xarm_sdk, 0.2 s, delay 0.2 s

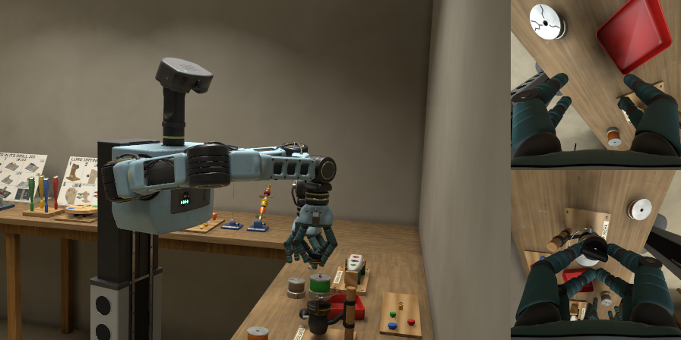R 494 -7 235, 0 0 -100, -93 -36 0, 25, tips 19 -22 131, 19 20 130, -19 6 126, -19 -6 126. L 383 213 153, 1 0 -100, 97 -23 1, 72, tips 18 44 131, 19 -44 131, -19 -44 131, -19 44 131. Base. Camera 999 -1328 614, -45 88 -12, 89 46 3
right.set_servo_cartesian([493.6, -7.2, 234.5, 179.9, -0.1, -68.9])
right.set_gripper_position(192)
right.move_thumb(19.1, -21.7, 131.0)
right.move_index(18.6, 19.8, 130.4)
right.move_middle(-18.6, 6.0, 125.9)
right.move_ring(-18.6, -6.0, 125.9)
left.set_servo_cartesian([382.6, 213.5, 153.3, 179.2, -0.1, 77.0])
left.set_gripper_position(548)
left.move_thumb(18.2, 44.1, 130.6)
left.move_index(18.6, -44.1, 130.8)
left.move_middle(-18.6, -44.4, 130.9)
left.move_ring(-18.6, 43.9, 130.9)
base.move(0.0, 0.0, 0.0)

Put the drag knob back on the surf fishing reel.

right.set_servo_cartesian([496.2, 39.3, 197.4, 180.5, 0.0, -71.9])
right.set_gripper_position(79)
right.move_thumb(19.2, -4.8, 125.1)
right.move_index(17.6, -4.7, 119.4)
right.move_middle(-18.6, -1.6, 122.5)
right.move_ring(-18.6, 1.6, 122.5)
left.set_servo_cartesian([328.3, 310.2, 114.4, 179.9, -0.1, 87.6])
left.set_gripper_position(550)
left.move_thumb(18.1, 45.1, 130.3)
left.move_index(18.6, -43.9, 130.6)
left.move_middle(-18.6, -44.7, 130.9)
left.move_ring(-18.6, 44.7, 130.8)
base.move(0.1, 0.0, 0.0)
